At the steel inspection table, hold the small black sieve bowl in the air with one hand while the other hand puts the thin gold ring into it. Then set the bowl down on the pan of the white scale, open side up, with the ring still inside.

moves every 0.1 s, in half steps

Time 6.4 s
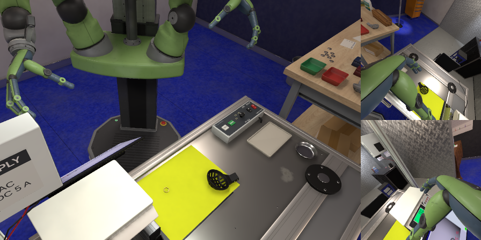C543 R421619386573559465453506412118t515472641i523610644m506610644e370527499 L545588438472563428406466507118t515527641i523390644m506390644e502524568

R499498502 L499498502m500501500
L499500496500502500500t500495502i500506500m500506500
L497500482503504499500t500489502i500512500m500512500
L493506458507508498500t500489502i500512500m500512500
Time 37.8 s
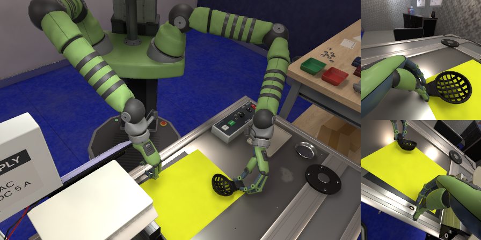C543 R483697391481596520566528431028t515520647i523562643m506562644e409585442 L571705384451583473452500588029t515482647i523440644m507436644e606617505

R497518503509500509500
R496516505508500509500
R496514505
R496510507503500503500
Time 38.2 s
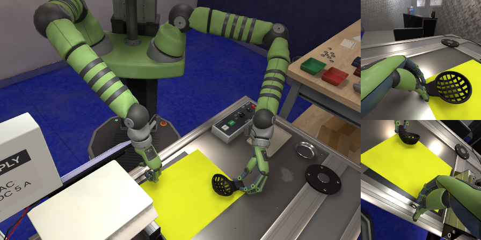C543 R483700392476594525565535432029t515519647i523563643m506563644e411590441 L571705384451583473452500588029t515482647i523440644m507436644e606617505

R494508506
R494508506
R494508504 Lt502488500
R496506505
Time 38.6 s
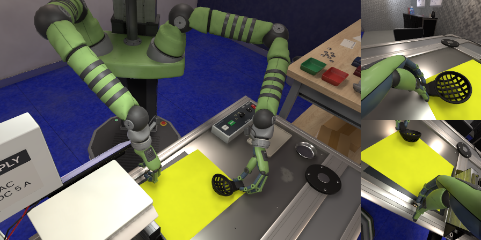C543 R482702392475593526564536432029t515519647i523563643m506563644e411591441 L571705384451583473452500588029t515482647i523440644m507436644e606617505

R496502505
hold
hold
hold
R497500503
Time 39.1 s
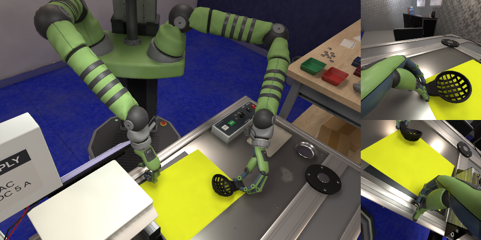C543 R482702393475593526564536432029t515519647i523563643m506563644e411590441 L571705384451583473452500588029t516482647i523440644m507437644e606617505

R496502505
R494502506
R493502508
R493500508
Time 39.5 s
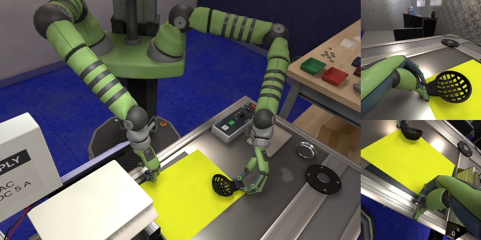C543 R481703394475593526564536432029t515519647i523563643m506563644e411590441 L571705383451583473452500588029t516482647i523440644m507437644e606617505

R493500508
R493498508
R493498508
R493498508
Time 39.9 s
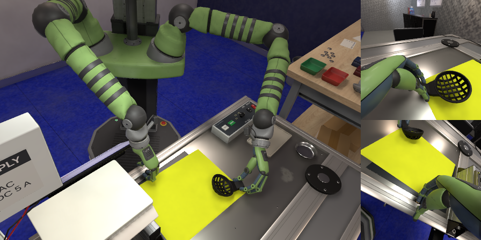C543 R480703395475593526564536432030t515519647i523564643m506564644e410589441 L571705384451583473452500588029t516482647i523440644m507437644e606617505

R493498508
R491500509i500500501
R499498502
R500500500i500498500m500498500
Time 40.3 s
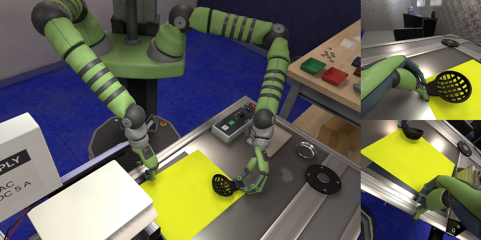C543 R480703395475593526564536432032t515519647i523565644m506565644e409588441 L571705384451583473452500588029t516482647i523440644m507437644e606617505

Rm500497500
Ri500498500
Ri500498500m500498500
Rm500498499
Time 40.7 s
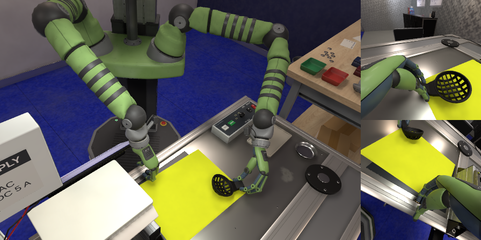C543 R480703395475593526564536432030t515519647i523564644m506564644e410589441 L571705383451583473452500588029t516482647i523440644m507437644e606617505

Rt500502500i500498499
Rt500505500m500499499
R499500502
R500498500t500505500i500499500
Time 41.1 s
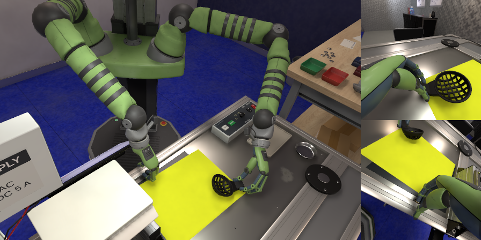C543 R480703395475593526564536432025t515523647i523563644m506563643e410589441 L571705383451583473452500588029t516482647i523440644m507437644e606617505

R503498499t500505500m499500500
Rm500500501
R503498499t500504500
R503498497t500504500
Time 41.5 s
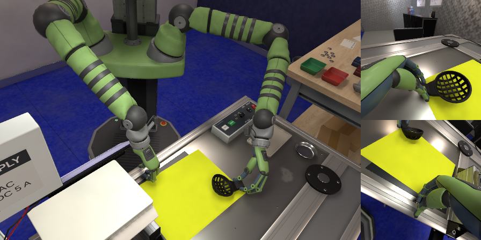C543 R481703394475593526564536432020t515528647i523562644m506563644e410590441 L571705384451583473452500588029t516482647i523440644m507437644e606617505

R503498497 Lt500488501i499508498m499506498
R503498497t500503499m500500499
R501496498t500503499
R501496498t500503500
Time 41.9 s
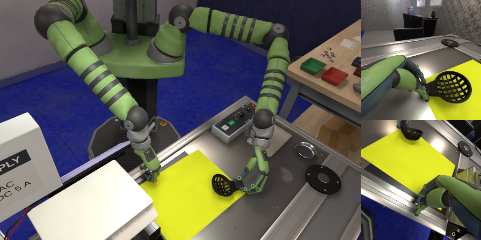C543 R482703393475593526564536433016t515532646i523562644m506563643e411590441 L571705383451583473452500588028t515482647i523440644m506437645e606617505

Rt500505499
R500498500t500505499
hold
Rt500502500i499496499m500498500
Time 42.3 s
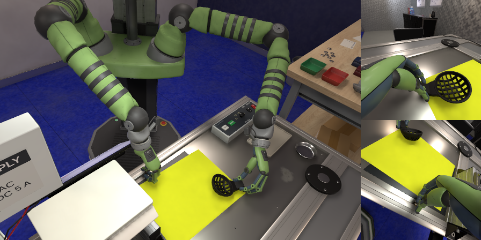C543 R482703393475593526564536432010t515538645i523562644m506563643e411591441 L571705383451583473452500588028t515482647i523440644m506437645e606617505

Ri500498500m500499500
R497496501i500495500m500496500
R497492501i500496500m500496500
R499484502497500497500i500495500m500496500
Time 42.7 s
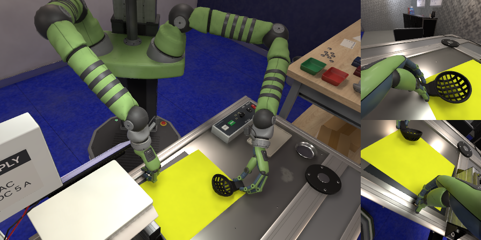C543 R482703393475593526564536432005t515538645i523557644m506559643e411590441 L571705383451583473452500588028t515482647i523440644m506437644e606617505

R500476500496500494500i500495500m500495500
R503466499489500490500i500495500m500496500
R504458495485500487500i500495500m500495500
R503460497484500486500i500495500m500495500
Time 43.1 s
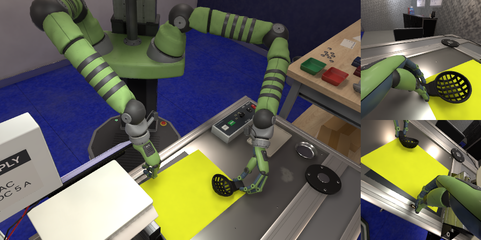C543 R483698392480596521566529431000t515538646i523551644m506554643e409585442 L571705383451583473452500588028t515482647i523440644m506437644e606617505

R503468497487500487500i500495500m500495500
R500482500492500491500i500494500m500495500
Rm500495500
Rm500495500
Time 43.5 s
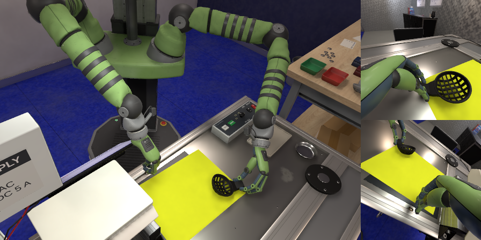C543 R484694391486598515568521429000t515536646i524546645m506547644e408580444 L571705384451583473452500588028t515482647i523440644m506437644e606617505

Rt500503500i499497499m500500499
Rt500505499i499496498m500500499
R499498502499498502500
R501500503497498508500t500502500i499499499m500501500
R503502503495494515500t500495501i499505499m500505500
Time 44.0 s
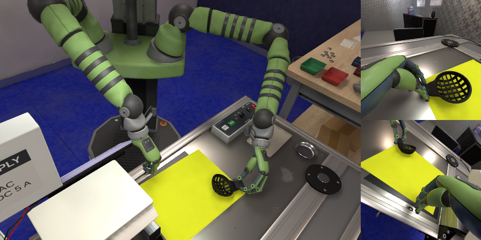C543 R484694391483598514568522430000t514537645i524546644m506548643e408580444 L571705384451583473452500588028t515482647i523440644m506437645e606617505

R507506504494492525500t500490501i500508499m500507500
R509508505491490533500t501491501i501508500
R511510506489488539500i500505500
R511510506488486542500
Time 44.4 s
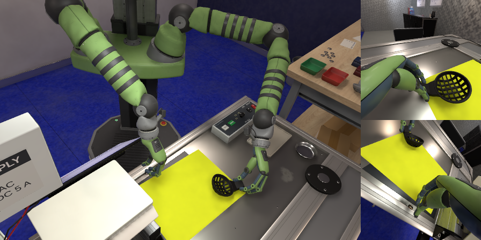C543 R484696392464593508567532433012t515527647i523555644m506555643e419580446 L571705384451583473452500588028t515482647i523440644m506437644e606617505

R511512504488486542500t500499500i499501500
R511512506489486540500
R507514504491488535500
R504514506491492527500
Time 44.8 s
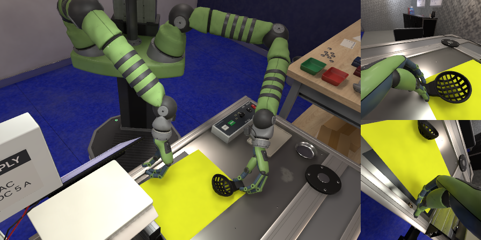C543 R485698392443582499563543436013t515527647i523555644m506555643e433585450 L571705384451583473452500588028t515482647i523440644m506437645e606617505

R500516506494496517500
R498516506
R496514505e501516496
R496512505
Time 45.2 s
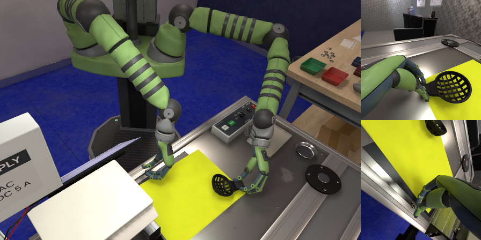C543 R485701392438578497561546435013t515527647i523555644m506555643e438588451 L571705384451583473452500588028t515482647i523440644m506437644e606617505

R496508505
hold
hold
Lm500505498
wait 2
R497500503
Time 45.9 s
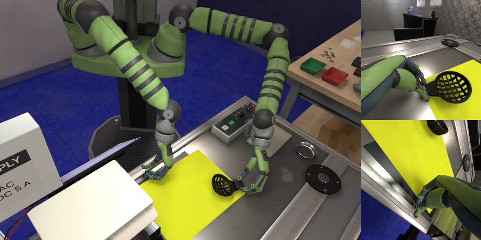C543 R485702392438579497561546435013t515527647i523555644m506555643e437589451 L571705384451583473452500588028t515482647i523440644m506437645e606617505

R496502505
R494504506
R494504506
R494502506
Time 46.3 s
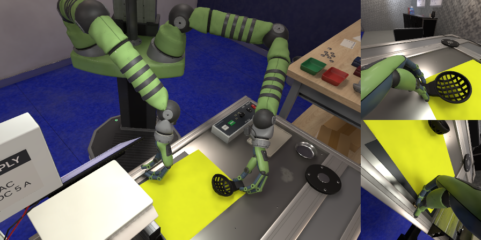C543 R484703393438579497561546436013t515527647i523555644m506555643e437588451 L571705384451583473452500588028t515482647i523440644m506437645e606617505

R493500508
R491500508
R491500508
R491498508
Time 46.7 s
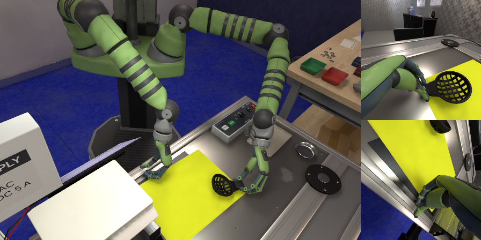C543 R483703394438579497561545435013t515527647i523556644m506555643e437588451 L571705384451583473452500588028t515482647i523440644m506437645e606617505

R493498508
R493498508
R491500508i500498500
R497498501
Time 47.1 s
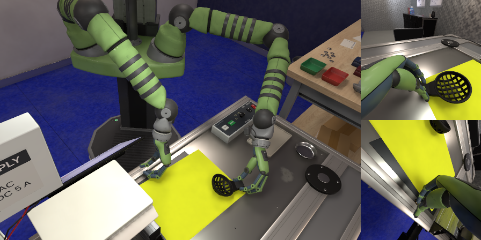C543 R483703395439579496562545435015t515527647i523558645m506555643e437586451 L571705383451583473452500588028t515482647i523440644m506437645e606617505

R500500500i500496499
hold
Ri500496499
R497498503
hold
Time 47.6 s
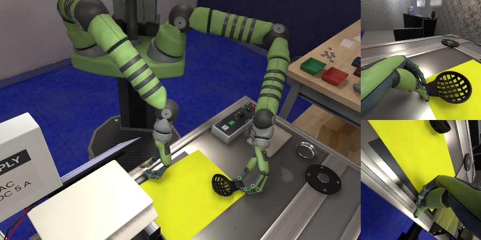C543 R483703394438579497561545435014t515527647i523556644m506555643e437587451 L571705383451583473452500588028t515482647i523440644m506437645e606617505

Rt500505499i500498499m500496500
R497500503i499499499
Rt500505499m500495500
Rt500505499m500495500
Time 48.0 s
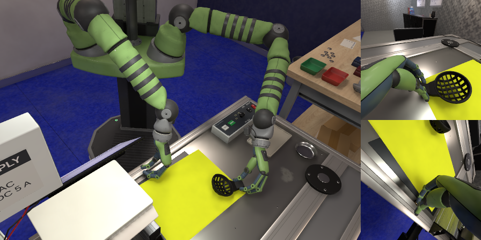C543 R483703394438579497561545435006t515533646i523557644m506551643e437587451 L571705384451583473452500588028t515482647i523440644m506437645e606617505

Rt499505499i500499500m500495500
Ri500499500m500495500
R499498502t500502500i500498499m500500499
R500500500t500502500i500497499
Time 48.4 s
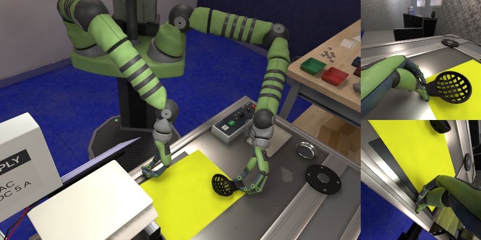C543 R483703394438579497561545435000t515538645i523556644m506548644e437587451 L571705384451583473452500588028t515482647i523440644m506437645e606617505

R501500498m500501499
R501500498t500505500i500495499m500498500
R501500498i499496499
R503500499t500505499m500497499
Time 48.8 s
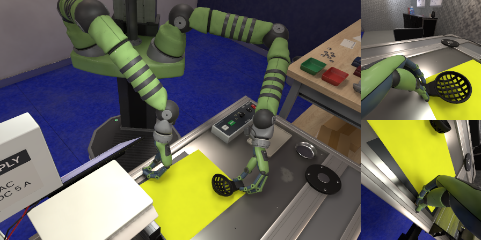C543 R483704394438579497561546435000t515540646i523553643m506548644e437588451 L571705384451583473452500588028t515482647i523440644m506437645e606617505

Rt500505499i499497499
R500500500t500506499i500497499m499496498 Lt500489500m500504499
R500500500t500508500i500496499
Rt500508499i499495498m500495498
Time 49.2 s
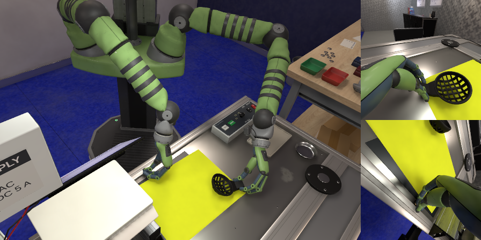C543 R484704393438579497561546435000t515541645i523552643m506548644e437589451 L571705384451583473452500588029t514482647i523440644m506436645e606617505

Rt501508499
Rt501509499
hold
hold
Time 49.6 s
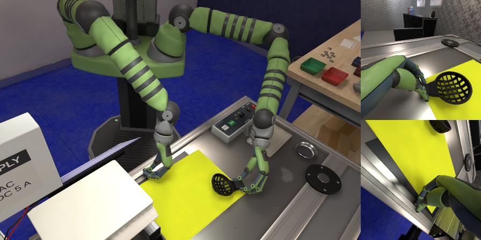C543 R484704393438579497561546435000t515540645i522552643m507547644e438589451 L571705384451583473452500588029t514482647i523440644m506436645e606617505

R497494501
R497490501t501510498
R499482502i499495498
R499476502m499495498
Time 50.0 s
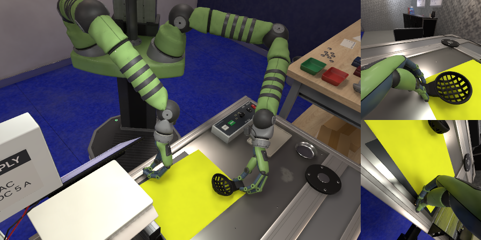C543 R484702393438579497561545435000t515541645i522552643m507547644e437588451 L571705384451583473452500588029t514482647i523440644m506436645e606617505

R502466501t501511499 Lt502489500
R503460497i499494499m499494498
R503460497t501512499
R503468497i499494498
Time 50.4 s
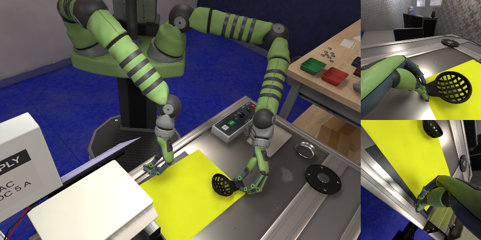C543 R485696392438579497561545435000t515541645i522551644m506547644e436585452 L571705384451583473452500588029t515482647i523440644m506436645e606617505

R500478500t501512498
R500488500i499494497
hold
hold
